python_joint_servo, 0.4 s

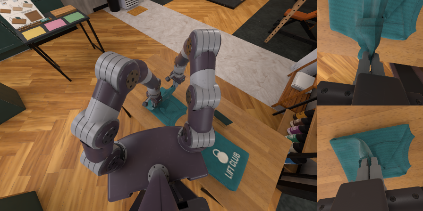R joints 8 41 2 105 0 32 49, 465 -249 211, 0 0 -100, -84 -55 0, 7. L joints -41 29 18 103 0 30 -16, 343 -63 210, -1 1 -100, -83 -55 0, 8. Torso joints 826. Base. Camera -2 -19 862, 45 -9 -89, -21 -98 0
right.servo_j([0.140, 0.710, 0.032, 1.834, 0.002, 0.566, 0.848])
right.gripper.move(0.007)
left.servo_j([-0.716, 0.508, 0.314, 1.803, 0.001, 0.529, -0.272])
left.gripper.move(0.008)
torso.move(0.826)
base.move(0.000, 0.000, 0.000)

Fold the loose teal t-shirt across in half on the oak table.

right.servo_j([0.144, 0.707, 0.033, 1.838, 0.004, 0.563, 0.841])
right.gripper.move(0.008)
left.servo_j([-0.722, 0.508, 0.313, 1.803, -0.001, 0.530, -0.264])
base.move(-0.001, 0.000, 0.000)
